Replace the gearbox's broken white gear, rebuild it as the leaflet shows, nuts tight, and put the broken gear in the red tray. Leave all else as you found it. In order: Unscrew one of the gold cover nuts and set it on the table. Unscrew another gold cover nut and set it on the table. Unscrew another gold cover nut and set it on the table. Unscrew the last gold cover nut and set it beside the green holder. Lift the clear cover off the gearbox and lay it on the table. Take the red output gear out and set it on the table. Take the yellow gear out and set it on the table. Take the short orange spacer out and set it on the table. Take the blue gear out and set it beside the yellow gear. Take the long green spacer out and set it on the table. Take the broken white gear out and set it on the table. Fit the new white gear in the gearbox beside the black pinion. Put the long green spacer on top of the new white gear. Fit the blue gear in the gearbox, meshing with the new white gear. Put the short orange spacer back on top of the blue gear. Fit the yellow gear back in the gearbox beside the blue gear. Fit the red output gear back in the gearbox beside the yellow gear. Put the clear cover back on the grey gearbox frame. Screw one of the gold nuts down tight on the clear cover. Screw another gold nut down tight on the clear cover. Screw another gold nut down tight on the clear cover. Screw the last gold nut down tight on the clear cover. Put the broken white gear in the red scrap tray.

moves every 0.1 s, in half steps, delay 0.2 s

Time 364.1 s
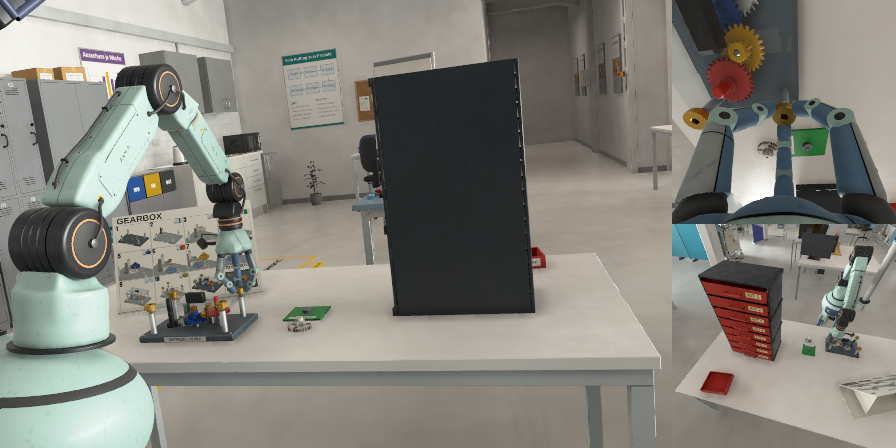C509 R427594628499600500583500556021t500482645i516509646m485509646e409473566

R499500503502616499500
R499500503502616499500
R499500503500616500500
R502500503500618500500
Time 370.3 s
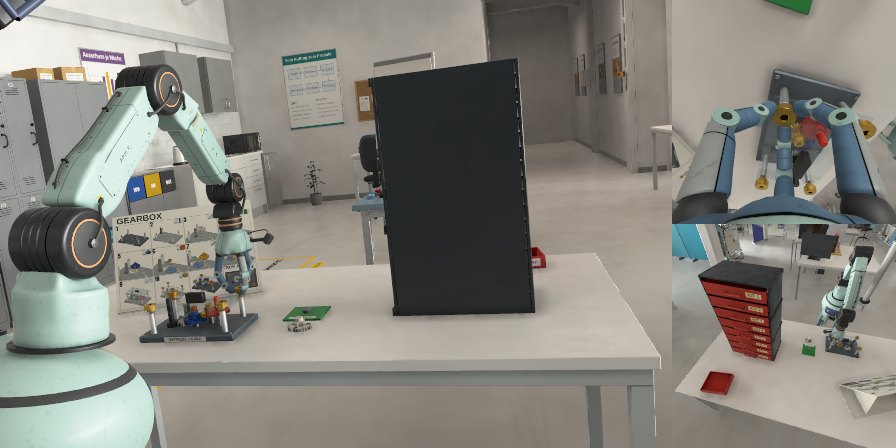C509 R427594628500600500450500413022t500482646i517510646m484510646e409473566

R500498500500606500500t500510496
R500500500500614500500t500511495i486492493m514490492
R500500500500616500500t500513493i484492491m515489491
R500498500500616500500i483491491
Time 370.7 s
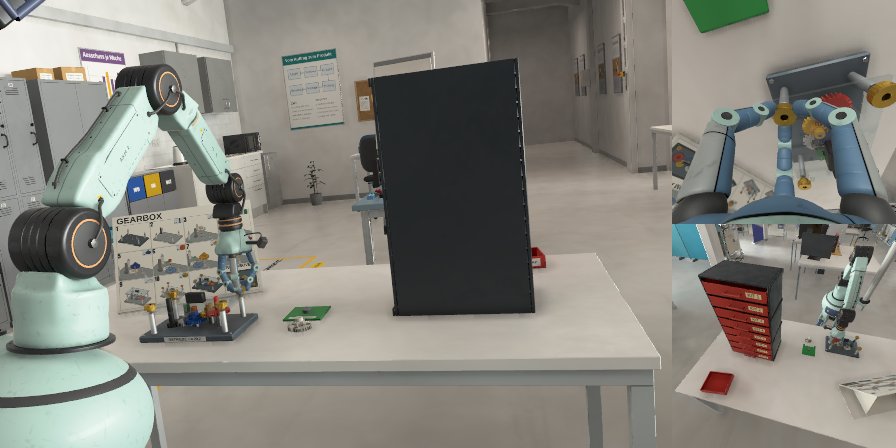C509 R427594628499600500411500455021t500482646i517509645m484510646e409473566

R500498500500616500500
R500498500500618500500t500513494
R500498500500618500500
R500498500500616500500
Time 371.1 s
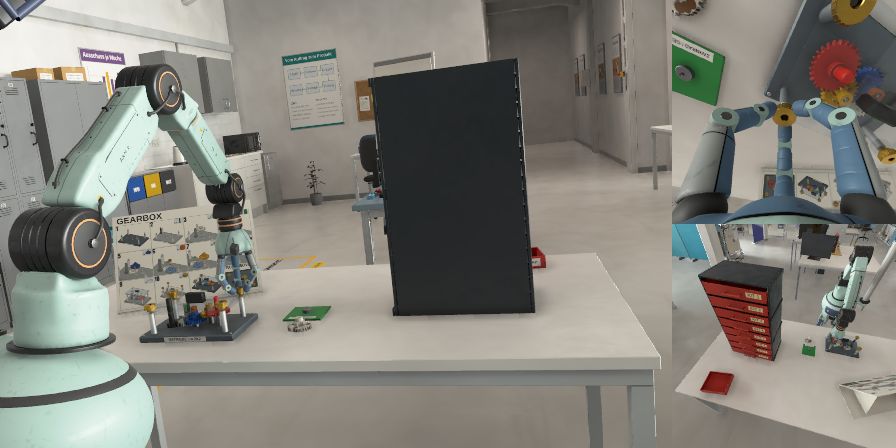C509 R427594628500600501414500552021t500482646i517509645m485510646e409473566

R501498502500616500500
R501498502500616500500
R500498500500616500500
R500498500501618502500
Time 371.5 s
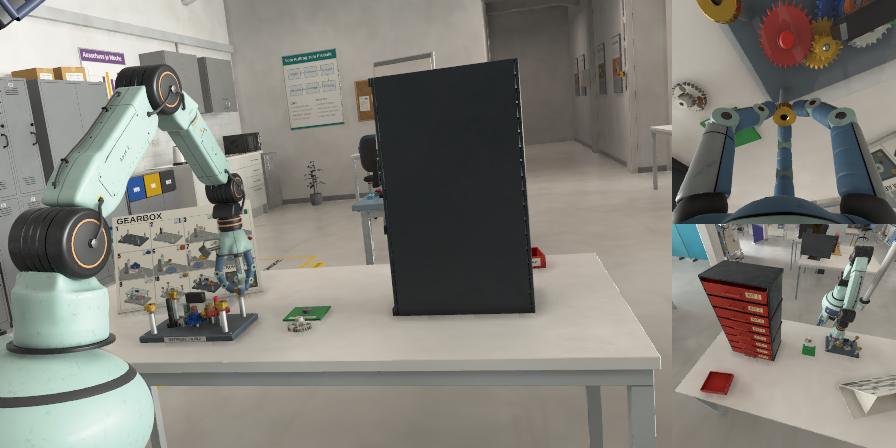C509 R427594628500600500486500599021t500482646i517509645m485510646e409473566

R501498502501618502500
R501498502500616500500
R500500500500616500500t500514493i484493492m514489491
R500500500500616500500
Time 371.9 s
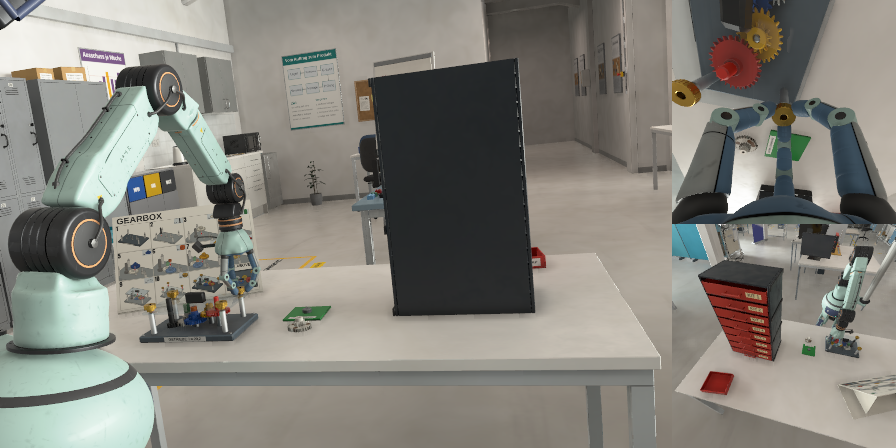C509 R427594628499600500560500580021t500482646i516509645m484509646e409473566

R501498502500618500500
R501498502500616500500
R500498500499616498500
R500498500499616498500
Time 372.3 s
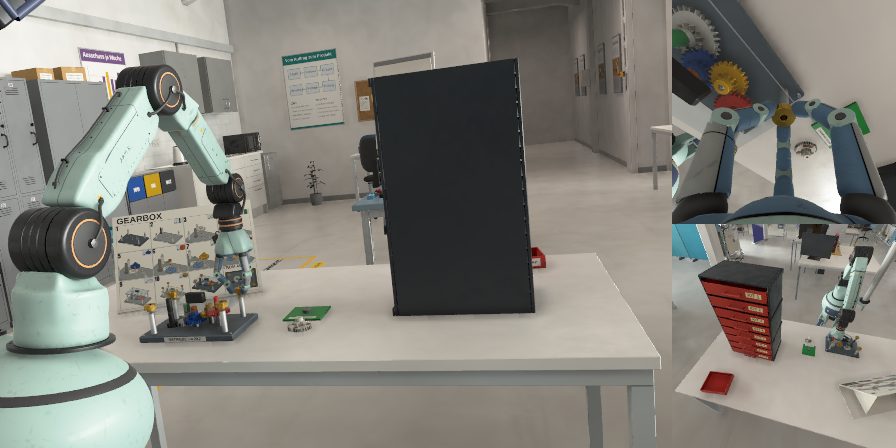C509 R427594628499600500600501504021t500482646i515510645m483509646e409473566

R500500500502616499500
R500498500502616499500i486491492m516490491
R500498500500616500500
R500500500500618500500
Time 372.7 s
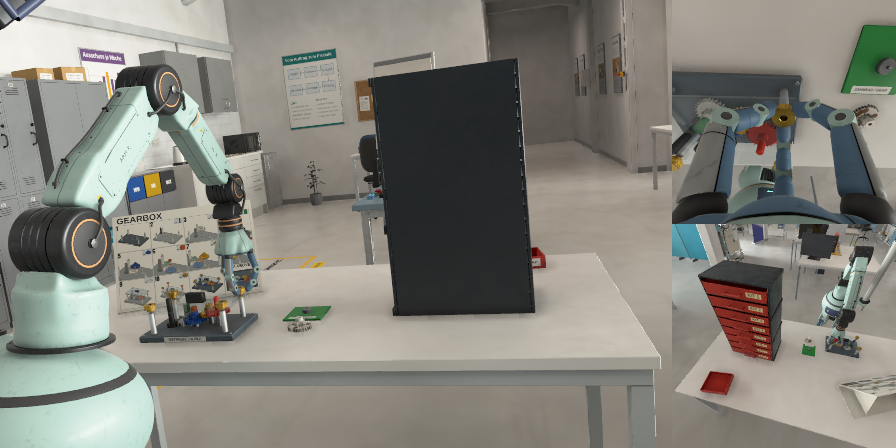C509 R427594628500600501566501425021t500482646i515510645m483509646e409473566

R500498500500592500500
R501498502500542500500
R501500502500510500500
hold
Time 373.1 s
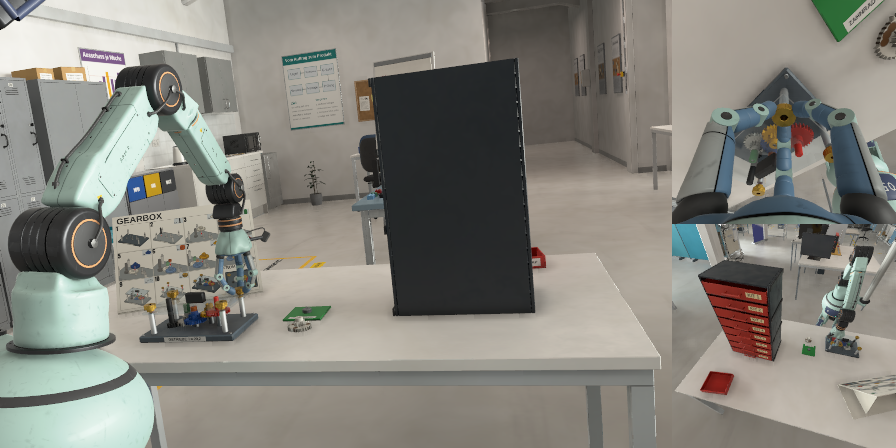C509 R427594628500600501498501400021t500482646i516510645m484510646e409473566

hold
Rt500507497i493495496m508494496
Rt500500501i499500500m501500500
Rt500498500i502501500m498501500
Rt500496500i503502500m497502500
R500500500t500493500i505502500m495502500
Ri506502500m495502500
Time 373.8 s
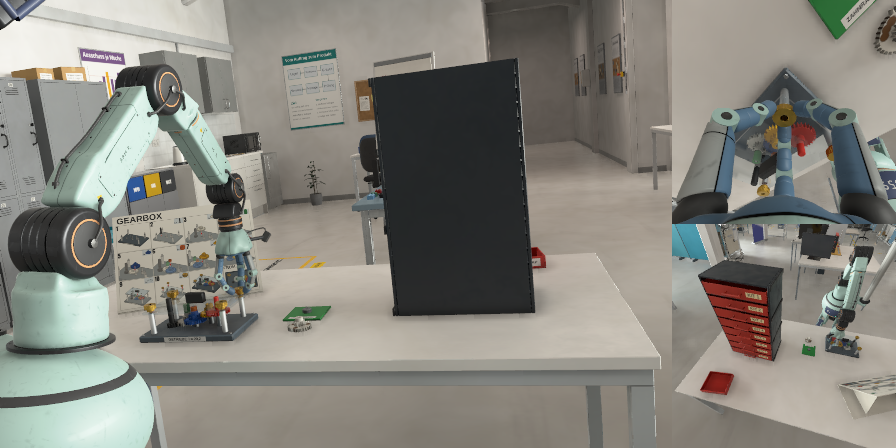C509 R427594628500600501497501400025t500481646i518511646m482511646e409473566

Rt500496500i504501501
Rt500498500
R500500500500474500500
R500500500500426500500
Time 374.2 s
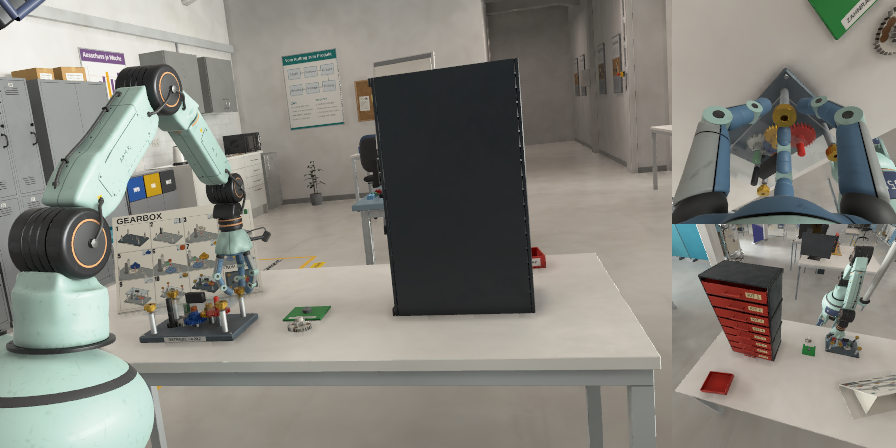C509 R427594628500600501497501400036t500474646i523513646m477513646e409473566

R500500500500394500500
R500500500500384500500
R500500500500384500500
R500500500500384500500
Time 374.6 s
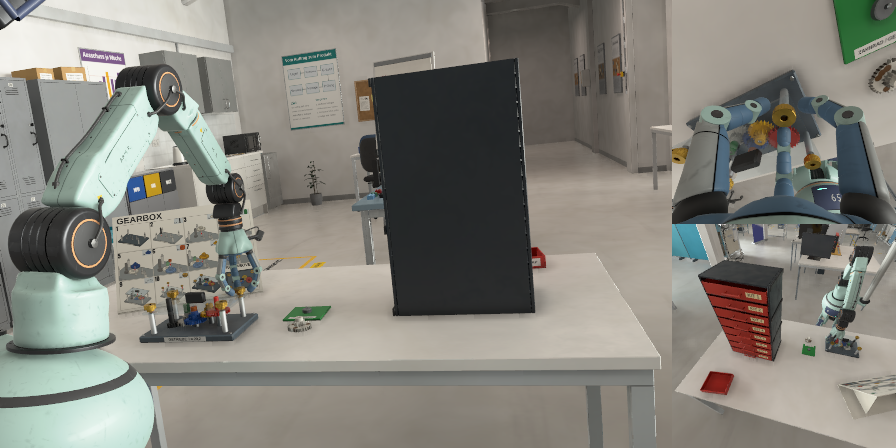C509 R427594628500600501544501410038t500473646i523513647m476513646e409473566

R500500500500384500500
R500500500500384500500
R500500500500386500500
R500500500500386500500
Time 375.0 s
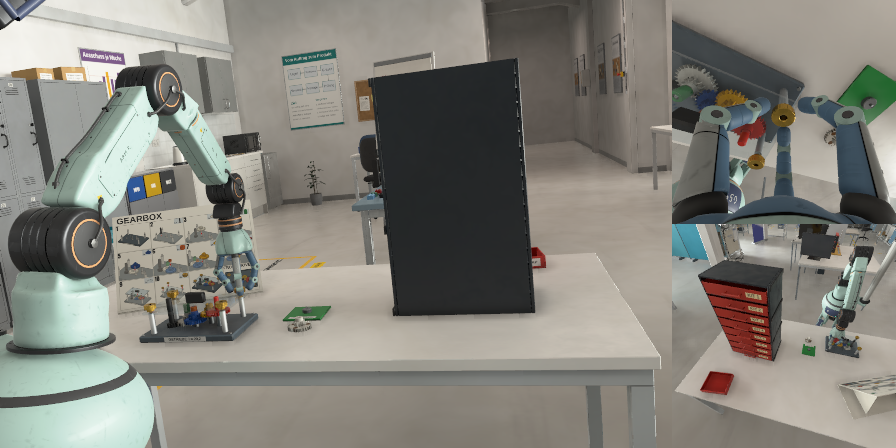C509 R427594628500600500598500478038t500473646i523513647m476513646e409473566

R500500500500384500500
R500500500500382500500
R500500500500382500500
R500500500500384500500
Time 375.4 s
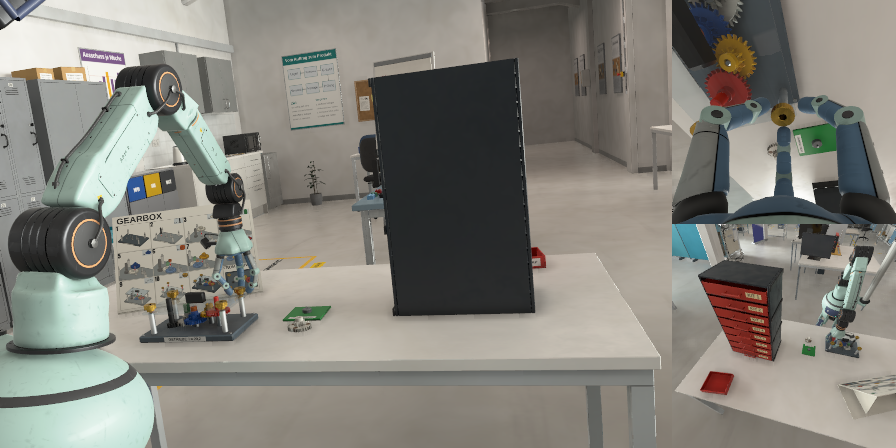C509 R427594628500600501571500570038t500473646i523513647m476513646e409473566

R500500500500384500500
R500500500500384500500
R500500500499382498500
R500500500499384498500
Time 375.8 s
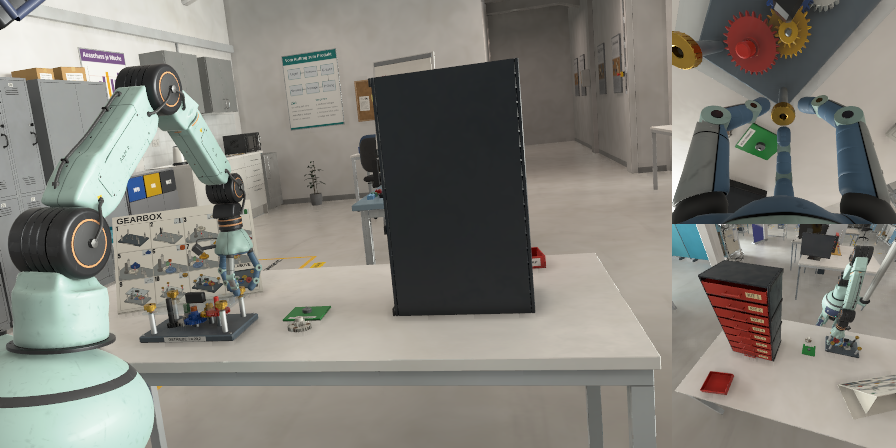C509 R427594628500600501502499600038t500473646i523513647m476513646e409473566

R500500500498384501500
R500500500498384501500
R500500500500384500500
R500500500502384499500
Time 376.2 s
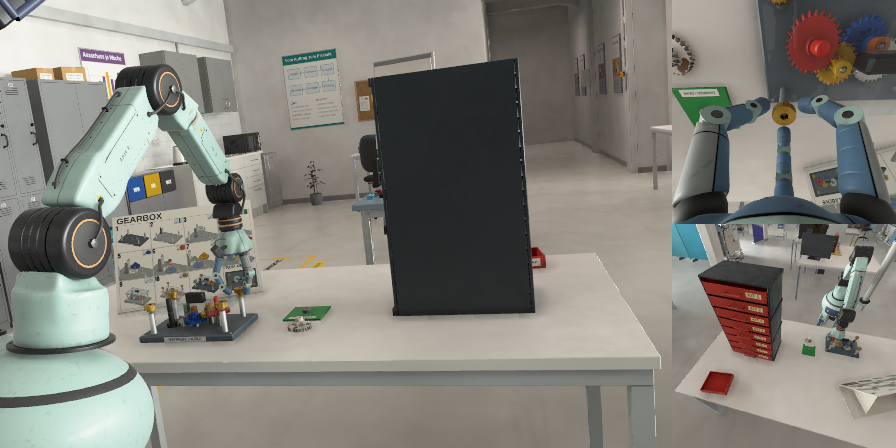C509 R427594628500600500423500564038t500473646i523513647m476513646e409473566

R500500500500384500500
R500500500500384500500
R500500500500384500500
R500500500500384500500
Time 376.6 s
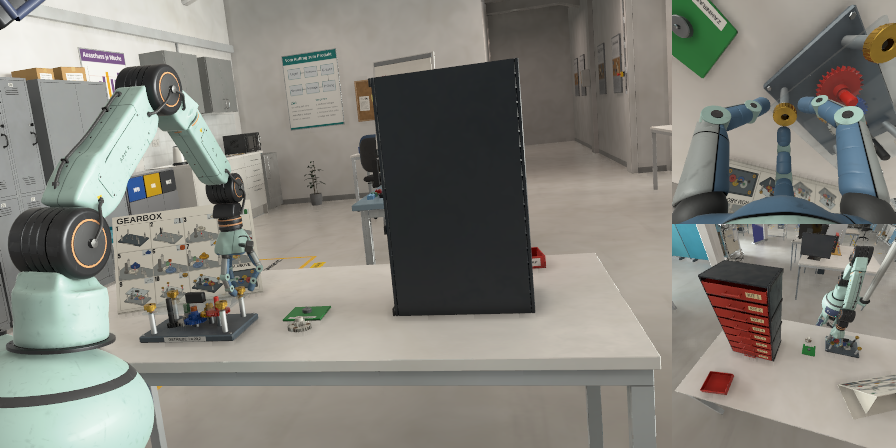C509 R427594628500600500402500481038t500473646i523513647m476513646e409473566

R500500500500410500500
R500500500500456500500
hold
hold
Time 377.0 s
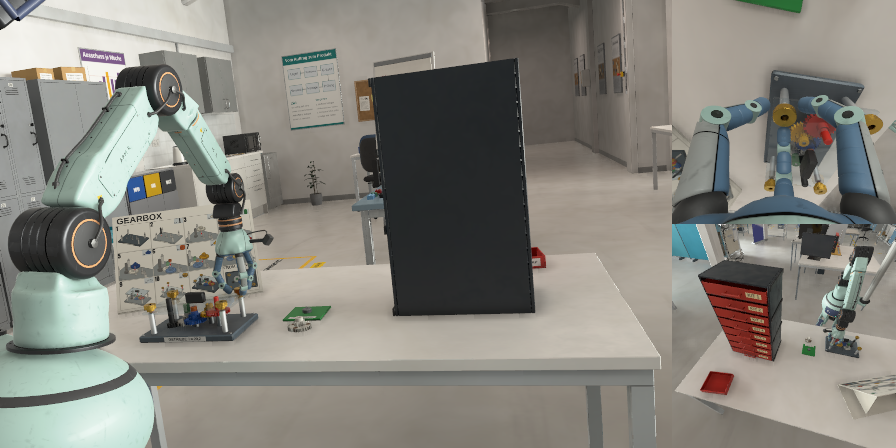C509 R427594628500600500450500414038t500473646i523513647m476513646e409473566

Rt500504500i496498500m504498500
hold
Rt500504500i496498500
Rt500504500i496497500m504498500
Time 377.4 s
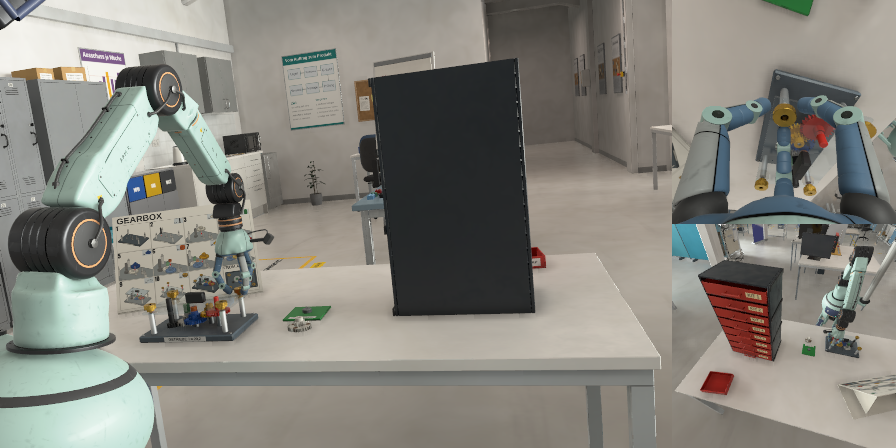C509 R427594628500600500451500413034t500475646i522512647m478513646e409473566

Rt500504500i496498500m504498500
Rt500501499i498499499m502499499
Rt500506498i492495496m507496497
Rt500508497i489494495m510494495
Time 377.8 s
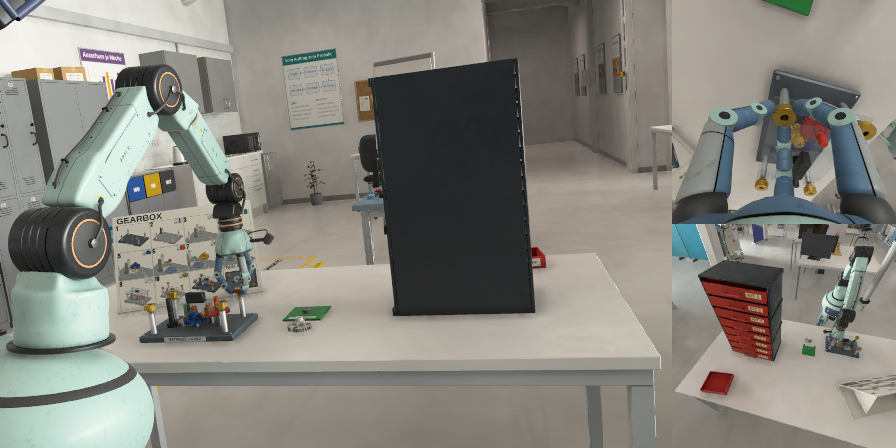C509 R427594628500600500451500413025t500480646i517510646m482510646e409473566

R500500500500508500500t500506498i491495496m508495496
R500500500500550500500t500507497i489494495m510494495
R498500501500594500500t500508496i488494494m512493494
R498500501500612500500t500509496i486494493m512492494
R500500500500614500500t500511495i484493492m513491493
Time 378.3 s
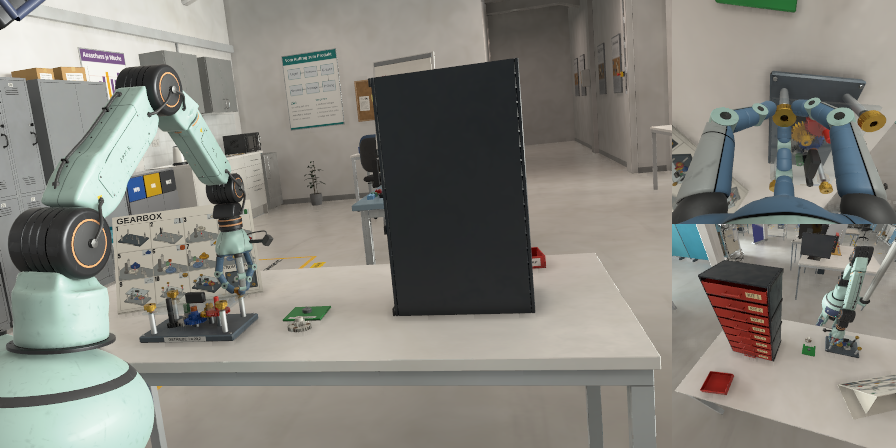C509 R427594628500600500429500429022t500482646i517508646m484510646e409473566

R500500500500618500500t500512494i482492490m515490491
R498500501500618500500i481492490
R499500503500616500500t500512494
R499498503500614500500i481493490
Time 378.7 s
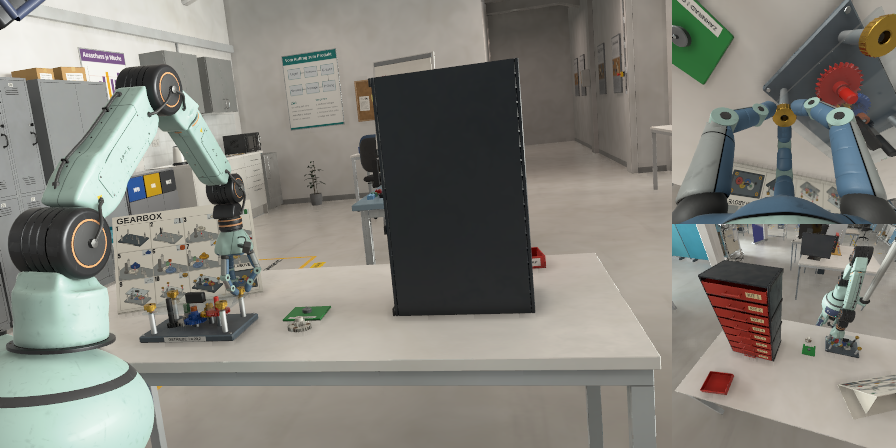C509 R427594628500600500402500521021t500482645i517508646m484510645e409473566

R499498503500616500500
R501500502500618500500
R501498502500616500500
R501498502500616500500
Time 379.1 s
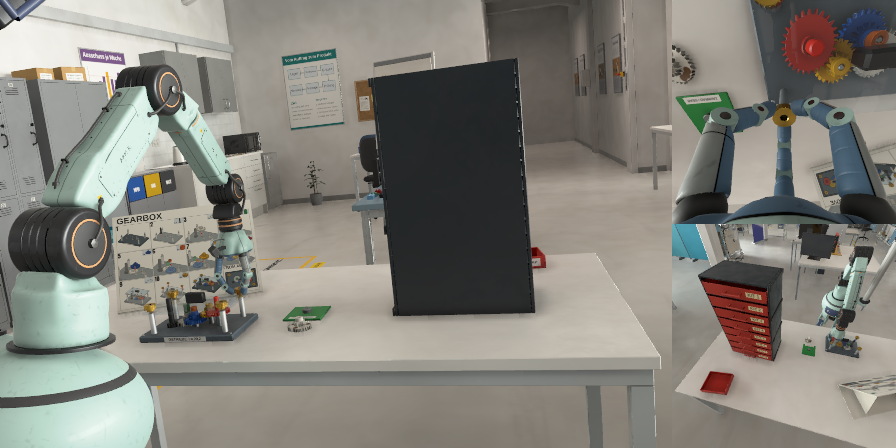C509 R427595628500600500454500589021t500482645i517508646m484510645e409473566

R501500502502616499500
R501498502502616499500i481494490m515490491
R501498502500616500500
R501500502500616500500
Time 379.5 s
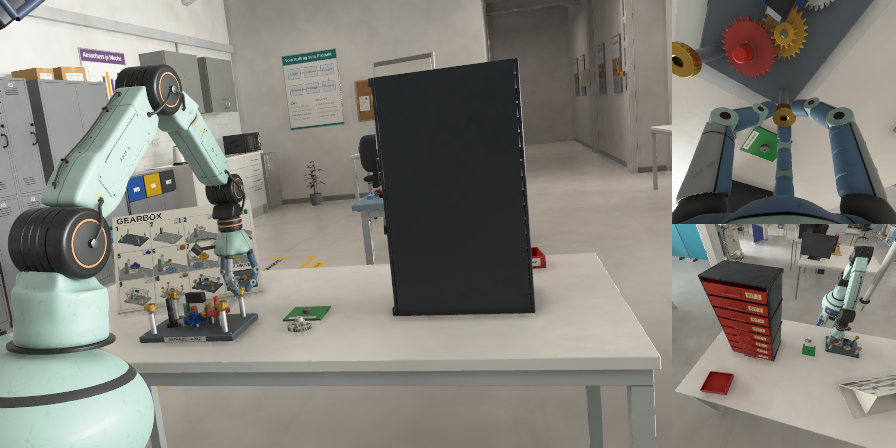C509 R427595628500600501530500595021t500482645i516508646m484509645e409473566

R501498502500616500500
R501498502500616500500
R503500501500616500500
R502498499500616500500
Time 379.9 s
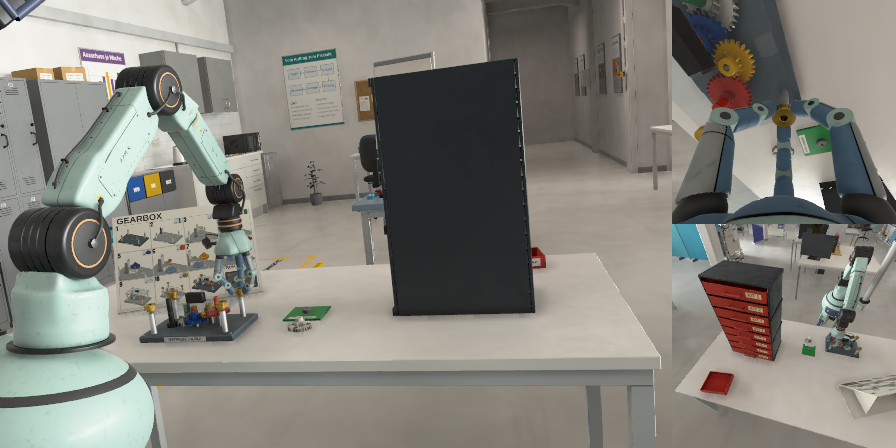C509 R427595628500600500597500526020t500482645i516508645m484509645e409474566

R500498500500616500500
R500500500500616500500
R500498500499616498500
R500498500499616498500
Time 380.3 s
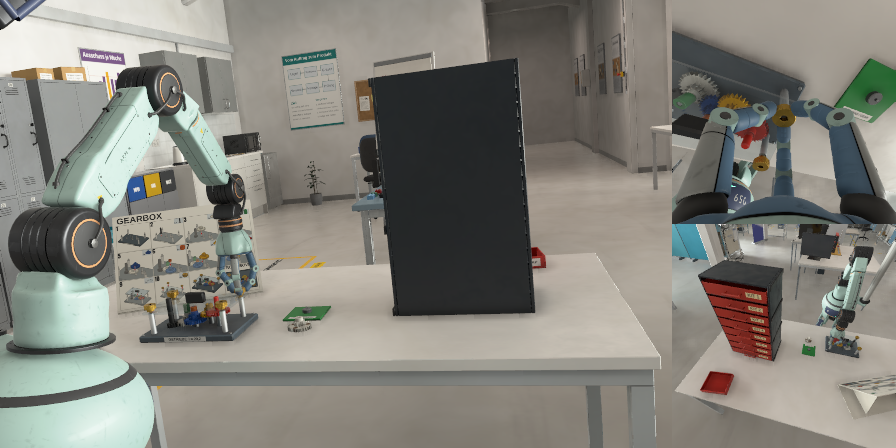C509 R427595628499600500581501441020t500482645i515509645m483509645e410474566

R500500500500616500500i482494491m516490491
R500498500500608500500
R500498500500568500500
hold
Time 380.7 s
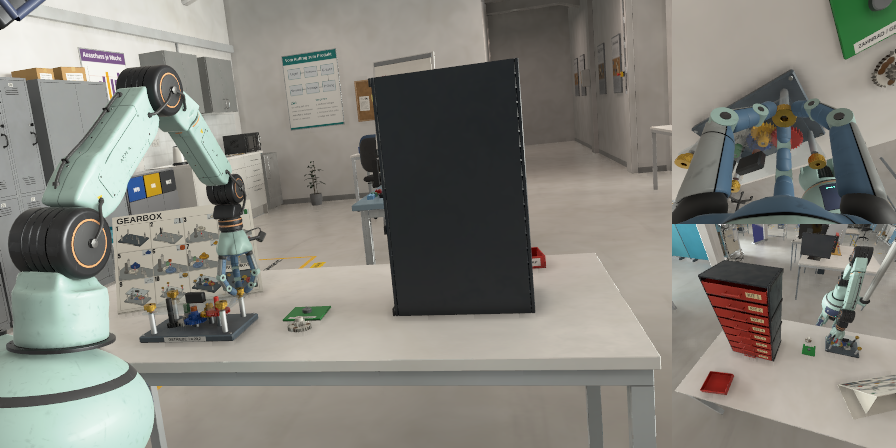C509 R427595628499600500517500402020t500482645i515509645m483509645e410474566

R500498500500504500500
hold
hold
hold
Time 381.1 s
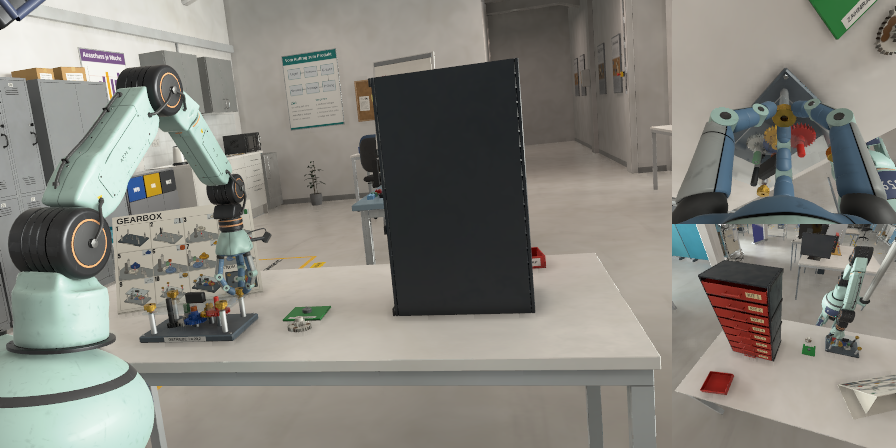C509 R427595628499600500497500400021t500482645i515509645m483509645e410474566

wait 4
Rt500506497i491497496m509495496
Rt500501500i499500500m501500500
Rt500498500i502501500m498501500
R497498499t500496500i503502500m497502500
Rt500494500i505503500m495502500
R500500500t500494500i506504500m496502500
Rt500496501
Rt500498501i502501501
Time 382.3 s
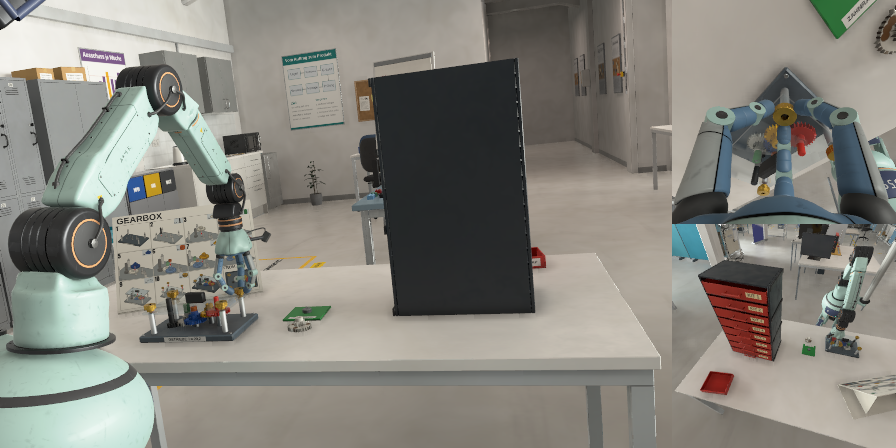C509 R427594628499600500497500400029t500478646i519511646m480512646e409473566

R500500500500474500500m499501501
R500500500500428500500
R500500500500396500500
R500500500502388499500
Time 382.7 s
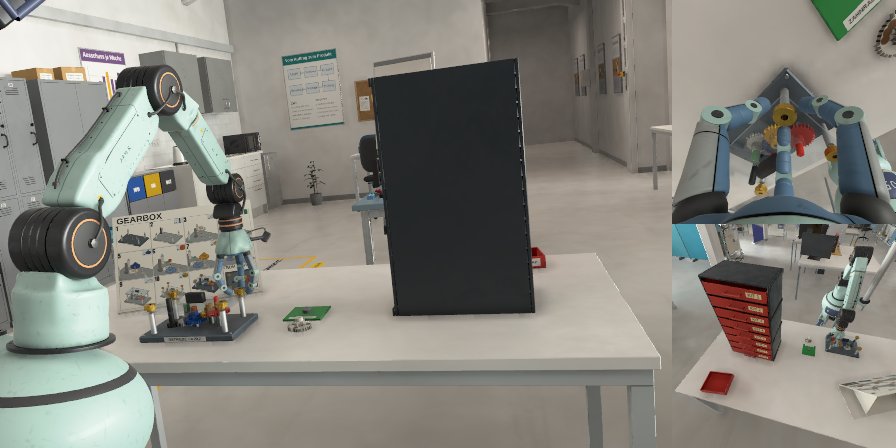C509 R427594628499600500505500400037t500473647i524514647m477513646e409473566

R500500500502388499500
R500500500500386500500
R500500500498386501500
R500500500500388500500
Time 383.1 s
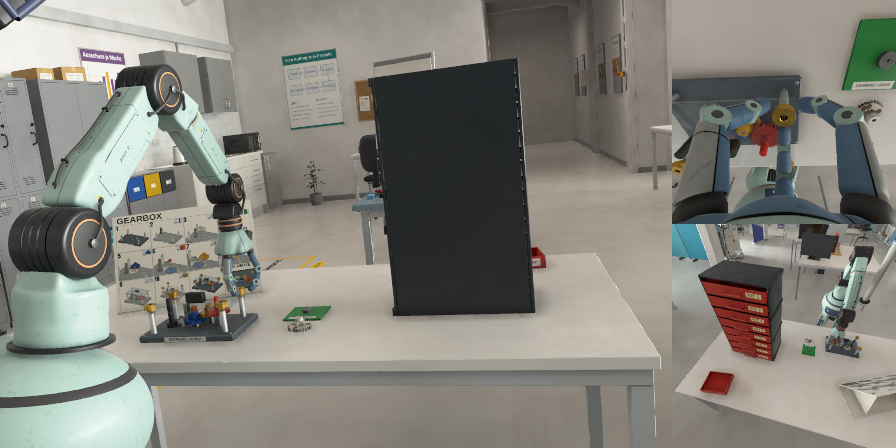C509 R427594628500600501577500436038t500473647i523513647m477514647e409473566

R500500500500388500500
R500500500500388500500
R500500500500386500500
R500500500500386500500
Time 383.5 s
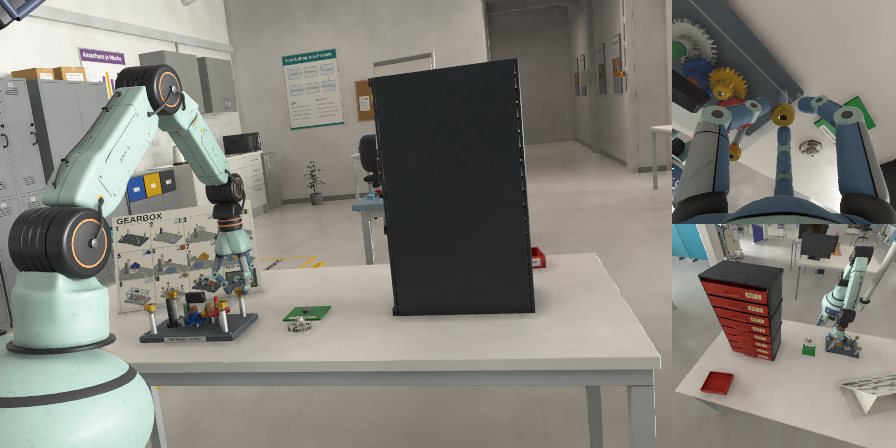C509 R427594628500600500599500517038t500473647i523513647m477514647e409473566

R500500500500386500500
R500500500500388500500
R500500500498386501500
R500500500498386501500
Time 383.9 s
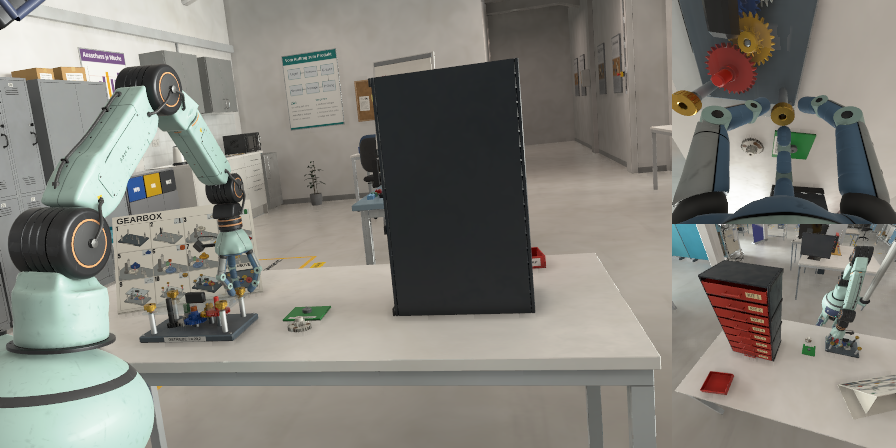C509 R427594629500600501551499586038t500473647i523513647m477514647e409473566

R500500500500412500500
R500500500502460499500
hold
hold
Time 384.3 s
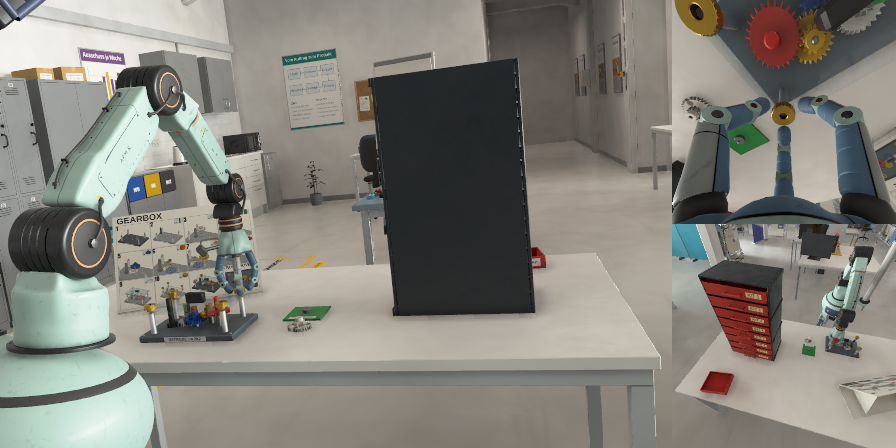C509 R427594628500600500471499596038t500473647i523513647m477514647e409473566

hold
hold
hold
R499502498
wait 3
